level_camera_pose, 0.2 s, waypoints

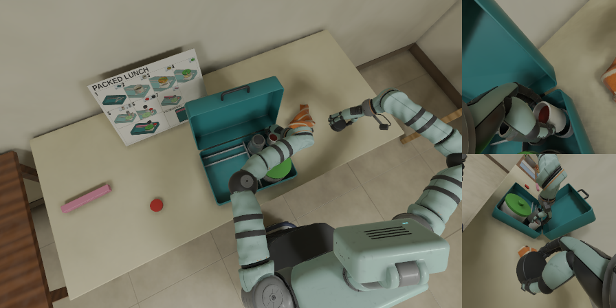R 489 881 435, 0 100 0, -100 0 10, 53, tips 12 9 105, 17 75 107, 4 74 106. L 229 963 405, -1 100 -1, 69 0 -72, 36, tips 13 -12 105, 19 -61 105, 4 -61 105. Base. Camera 1823, 5 95 32, 100 -5 0
R622720359500600500400500510053t500500500i500500500m500500500 L557741351499600499569500428036t500500500i500500500m500500500 B500500500

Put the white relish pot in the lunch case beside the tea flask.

R622720359500600500400500510038t501532492i498485500m501481497 L557741351499600499569500428022t503467490i499520494m500513496
